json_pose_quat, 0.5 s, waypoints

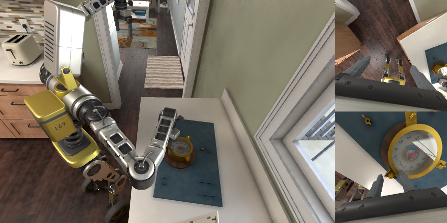R 279 -404 98, 0 0 -100, 11 -99 0, 44. L 487 154 465, 0 0 -100, 0 -100 0, 110. Base. Camera -151 -737 846, 56 45 -69, 67 -74 6
{"right": {"position": [0.279, -0.404, 0.098], "rotation": [0.002, 0.998, 0.056, -0.002], "gripper": 0.044}, "left": {"position": [0.487, 0.154, 0.465], "rotation": [0.000, 1.000, 0.000, 0.001], "gripper": 0.110}, "base": [0.000, 0.000, 0.000]}

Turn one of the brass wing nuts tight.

{"right": {"rotation": [-0.002, 0.845, 0.535, 0.001]}}
